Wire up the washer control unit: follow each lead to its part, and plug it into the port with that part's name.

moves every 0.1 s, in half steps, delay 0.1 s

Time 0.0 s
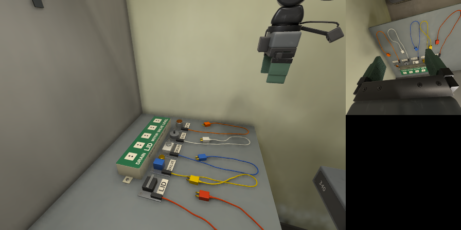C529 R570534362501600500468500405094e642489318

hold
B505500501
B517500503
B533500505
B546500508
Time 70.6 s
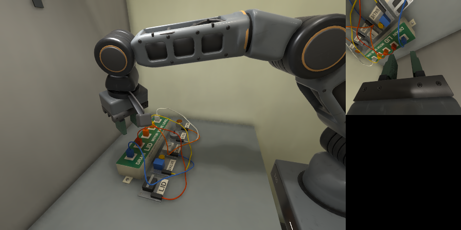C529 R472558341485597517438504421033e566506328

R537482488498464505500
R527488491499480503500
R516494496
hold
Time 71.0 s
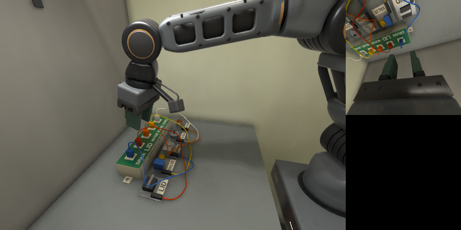C529 R478554339479597511457501410033e573500328

R502500499
hold
hold
hold
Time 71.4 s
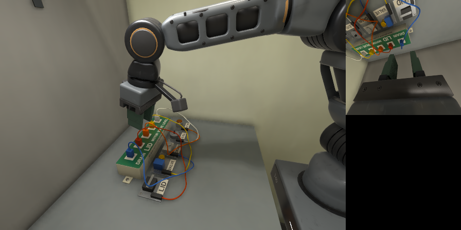C529 R479554339479597511457501410033e574500328

hold
hold
hold
hold
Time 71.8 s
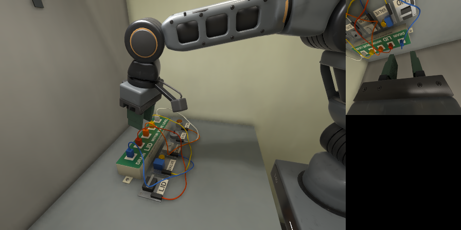C529 R479554339479597511457501410033e574500328

hold
hold
hold
hold
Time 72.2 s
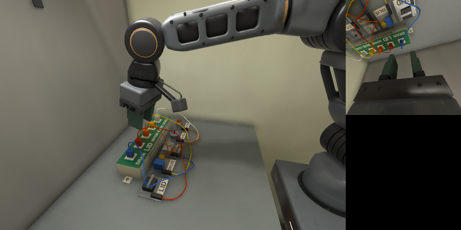C529 R479554339479597511457501410033e574500328

done
